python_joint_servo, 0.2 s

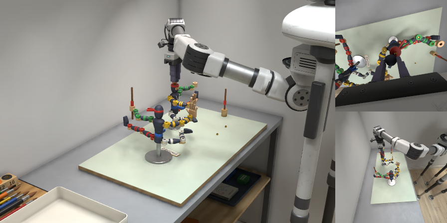R joints -36 106 88 80 74 95 -54, 818 -54 265, -1 0 -100, 16 -99 0, 30. Torso joints 673. Base. Camera -317 1373 866, 59 -71 -38, -77 -64 1
arm.servo_j([-0.624, 1.845, 1.543, 1.388, 1.297, 1.657, -0.935])
arm.gripper.move(0.030)
torso.move(0.673)
base.move(0.000, 0.000, 0.000)

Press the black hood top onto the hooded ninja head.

arm.servo_j([-0.577, 1.837, 1.552, 1.340, 1.312, 1.651, -0.897])
arm.gripper.move(0.029)
